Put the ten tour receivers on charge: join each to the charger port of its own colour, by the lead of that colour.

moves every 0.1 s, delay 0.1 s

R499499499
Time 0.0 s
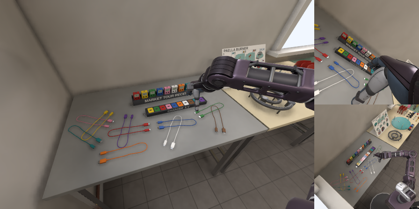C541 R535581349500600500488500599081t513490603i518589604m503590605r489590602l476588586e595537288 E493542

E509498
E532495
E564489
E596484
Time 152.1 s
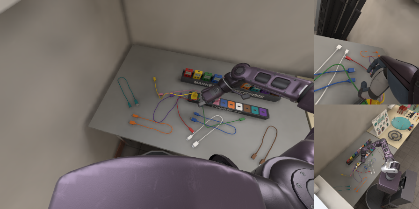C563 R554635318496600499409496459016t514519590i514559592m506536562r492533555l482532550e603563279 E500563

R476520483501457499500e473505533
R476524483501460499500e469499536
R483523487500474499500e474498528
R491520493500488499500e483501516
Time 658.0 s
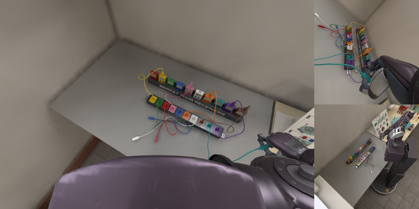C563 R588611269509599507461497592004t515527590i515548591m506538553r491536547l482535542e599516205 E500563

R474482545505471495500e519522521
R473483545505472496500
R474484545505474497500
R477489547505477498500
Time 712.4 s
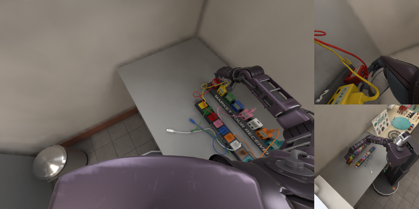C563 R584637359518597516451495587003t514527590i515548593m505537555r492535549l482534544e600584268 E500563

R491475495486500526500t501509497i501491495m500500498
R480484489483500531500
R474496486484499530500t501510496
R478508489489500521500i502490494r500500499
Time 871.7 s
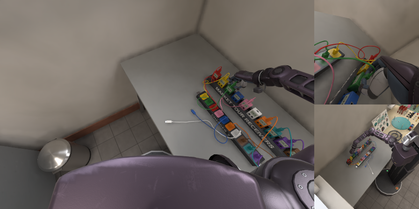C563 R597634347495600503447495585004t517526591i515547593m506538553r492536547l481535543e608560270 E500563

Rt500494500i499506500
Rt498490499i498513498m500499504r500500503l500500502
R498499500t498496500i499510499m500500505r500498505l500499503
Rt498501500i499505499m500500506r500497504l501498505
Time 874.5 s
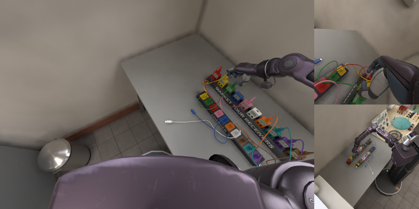C563 R582616339497600504433495574014t514521591i514558592m506537563r492534555l482533550e613551260 E500563

R458523483499457499500e490507528
R461522484500456500500
R462522484500455500500
R462523484500456499500
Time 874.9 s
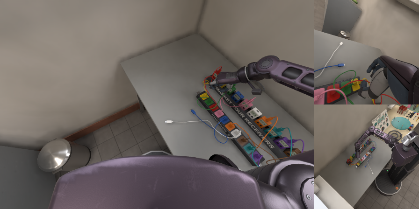C563 R567625332496600501403496525014t514521591i514558592m506537563r492534555l482533550e609554269 E500563

R462526484500456499500
R462530483500457499500e474517536
R464536484500461499500e471518535
R469539486500469499500
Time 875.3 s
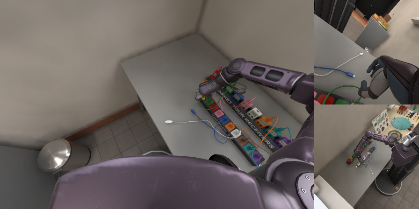C563 R552636326497600499406497466014t514521591i514558592m506537563r492534555l482533550e601561283 E500563

R480534491500482500500
R490525495
R497513498501499500500
hold
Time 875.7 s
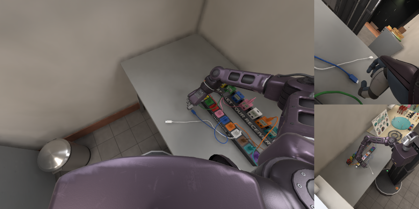C563 R545648323498600498416497446014t514521591i514558592m506537563r492534555l482533550e592569291 E500563

hold
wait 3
R500500500
hold
hold
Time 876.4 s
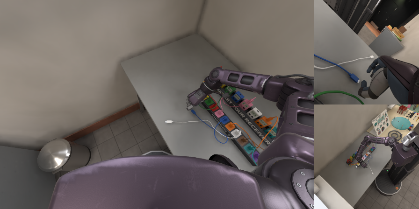C563 R545649323498600499416498446014t514521591i514558592m506537563r492534555l482533550e592569291 E500563

hold
R504508492
R507516487500501500500
R506517489
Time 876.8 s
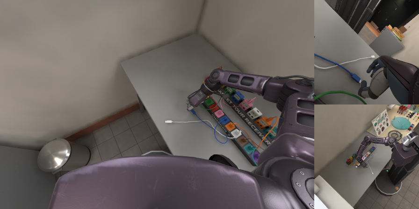C563 R547651321498600499416497446014t514521591i514558592m506537563r492534555l482533550e592570291 E500563

R503514495
R500511499
R499510500
R499507500
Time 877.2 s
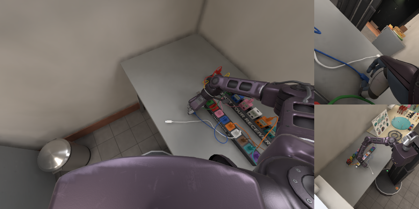C563 R548657319498600499415497447014t514521591i514558592m506537563r492534555l482533550e592573289 E500563

R499504500
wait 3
R499501499
hold
hold
Rt500504500i501495500
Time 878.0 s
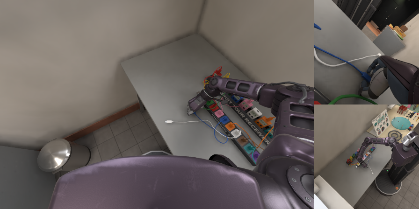C563 R548658320498600499415497447013t514521591i514558592m506537563r492534555l482533550e591575290 E500563

hold
Rt500504500i500495500
Ri500495500
Rt500502500i500495500
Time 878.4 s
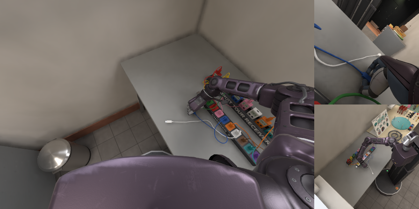C563 R548658320498600499415497447007t514525590i515553592m506537563r492534555l482533550e591575290 E500563

Rt500502500i500495500
Rt500503500i500495500
Rt500500499i500499499
R500501500t501502498i501497498m500500498r500500499l500500499
Rt501506497i501493496m500500497r500500497l501500498
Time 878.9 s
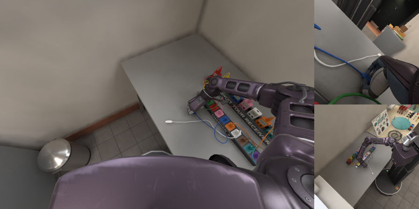C563 R548658320498600499415497447004t514526590i515549591m506537563r492534555l482533550e591575290 E500563

Rt501507497
R499496499m500500497l501500498
R499492499m500500497r500500498l500500498
R499486500r500500498e505489500
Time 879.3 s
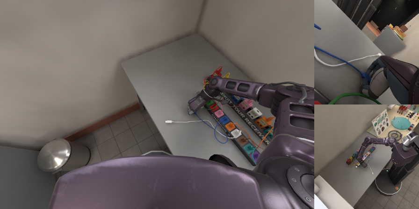C563 R548658320498600499415497447003t515527589i515548591m506537559r492534553l483533548e591575289 E500563

R499480500m500500497r500500498l500500498
R499474499
R499472499m500500497r500500498l500501498
R499481499
